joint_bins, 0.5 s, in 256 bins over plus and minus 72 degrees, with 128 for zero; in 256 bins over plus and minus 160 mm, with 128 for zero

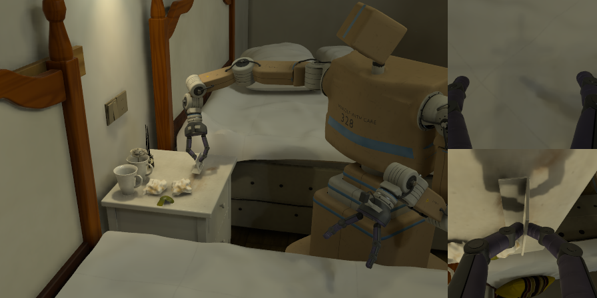R joints 101 62 -111 47 -65 46 -54, 454 -514 66, 20 49 -85, -73 65 20, 0, tips 0 -5 146, 0 10 146. L joints 8 5 -4 140 7 -88 90, 455 281 122, 74 0 -67, 0 -100 0, 126, tips 0 75 146, 0 -74 147. Torso joints 180. Camera 1265 954 855, -49 -77 -41, -84 54 -1

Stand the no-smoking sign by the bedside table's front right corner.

129 149 129 141 121 127 119 0 128 128 128 128 128 128 128 128 128 128 128 128 128 255 128 128 128 128 128 128 128
